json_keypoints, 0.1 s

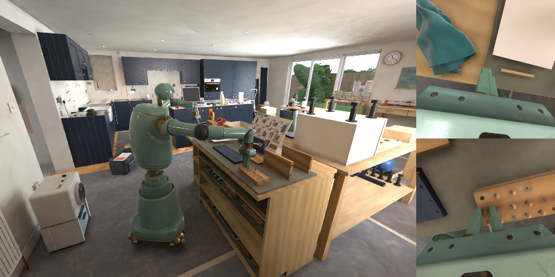R 505 -553 913, 0 0 -100, 1 -100 0, 19. L 504 240 985, 26 -2 -97, 0 -100 2, 0. Base. Camera -127 -1356 1431, 39 86 -32, 91 -42 -1
{"right": {"points": [505.0, -552.7, 1033.1, 504.4, -533.2, 913.0, 504.7, -572.5, 913.1]}, "left": {"points": [473.1, 242.8, 1101.2, 504.2, 230.5, 985.5, 504.3, 250.5, 985.1]}, "base": [0.0, 0.0, 0.000]}

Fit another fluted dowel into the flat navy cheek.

{"right": {"points": [504.3, -552.1, 1030.5, 504.1, -532.7, 910.4, 504.3, -572.0, 910.5]}, "left": {"points": [473.1, 243.0, 1101.2, 504.2, 230.6, 985.5, 504.3, 250.7, 985.1]}, "base": [0.0, 0.1, 0.000]}
